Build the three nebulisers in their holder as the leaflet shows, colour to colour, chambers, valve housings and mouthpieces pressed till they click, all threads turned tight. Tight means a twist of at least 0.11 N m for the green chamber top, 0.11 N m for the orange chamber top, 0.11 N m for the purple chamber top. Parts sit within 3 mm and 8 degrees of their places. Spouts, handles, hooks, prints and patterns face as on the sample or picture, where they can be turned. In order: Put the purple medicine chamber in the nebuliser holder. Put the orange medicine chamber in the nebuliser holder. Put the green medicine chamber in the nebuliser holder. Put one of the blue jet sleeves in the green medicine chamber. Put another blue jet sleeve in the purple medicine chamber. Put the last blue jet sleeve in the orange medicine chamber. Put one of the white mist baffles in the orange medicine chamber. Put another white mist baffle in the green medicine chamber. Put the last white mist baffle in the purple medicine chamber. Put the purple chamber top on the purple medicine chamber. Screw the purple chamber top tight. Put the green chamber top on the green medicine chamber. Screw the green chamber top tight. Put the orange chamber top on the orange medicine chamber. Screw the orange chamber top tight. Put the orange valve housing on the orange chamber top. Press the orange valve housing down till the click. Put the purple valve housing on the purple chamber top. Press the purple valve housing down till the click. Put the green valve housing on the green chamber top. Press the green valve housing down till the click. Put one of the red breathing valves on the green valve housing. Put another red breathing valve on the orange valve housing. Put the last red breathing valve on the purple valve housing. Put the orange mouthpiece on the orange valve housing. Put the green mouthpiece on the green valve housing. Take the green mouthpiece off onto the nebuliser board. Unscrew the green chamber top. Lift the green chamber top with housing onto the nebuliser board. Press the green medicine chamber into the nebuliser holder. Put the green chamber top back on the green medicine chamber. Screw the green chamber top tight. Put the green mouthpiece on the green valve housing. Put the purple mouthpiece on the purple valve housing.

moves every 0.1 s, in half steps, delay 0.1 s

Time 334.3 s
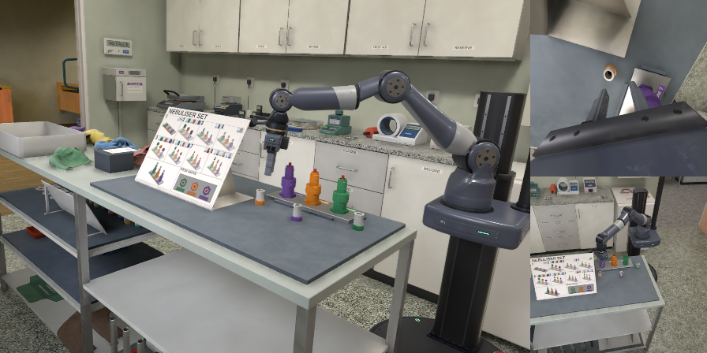C515 R504575565490599501516501599039e592505568

R484526490
R494512498
R500502500
hold
hold
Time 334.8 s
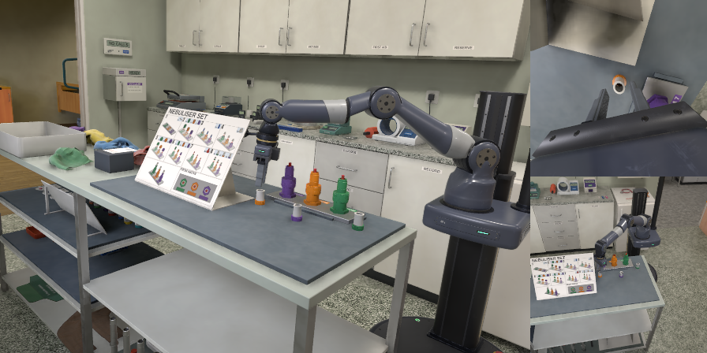C515 R498583562491600501520501598039e587514567

hold
hold
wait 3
R502512500
R504526498
R504534498
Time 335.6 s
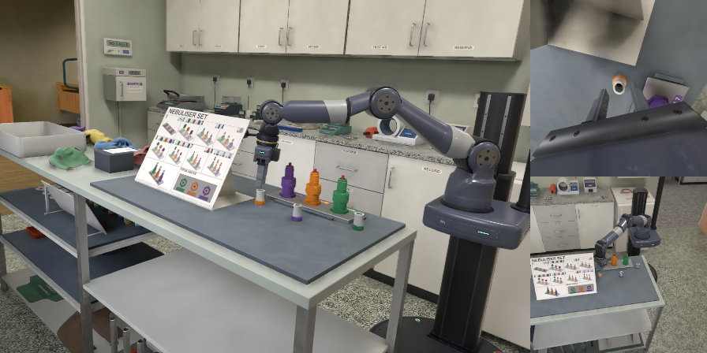C515 R498584562490600501520501598039e587514567

R502532500
R502532500
R502530500
R502522500
R502514500
